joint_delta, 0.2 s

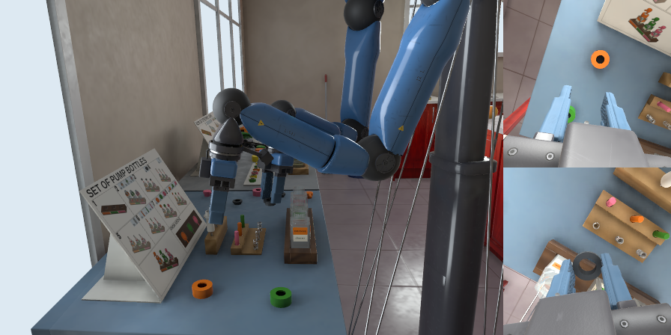R joints -33 1 113 -1 -102 3, 415 -1 157, 17 10 -98, 50 -87 0, 36. L joints 0 15 104 0 -107 0, 559 217 206, 20 0 -98, 0 -100 0, 40. Torso joints 831. Base. Camera 541 966 499, -8 -96 -26, -99 9 -5

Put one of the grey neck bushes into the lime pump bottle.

R498501499499501502494 L502500499501501498500 B464507448
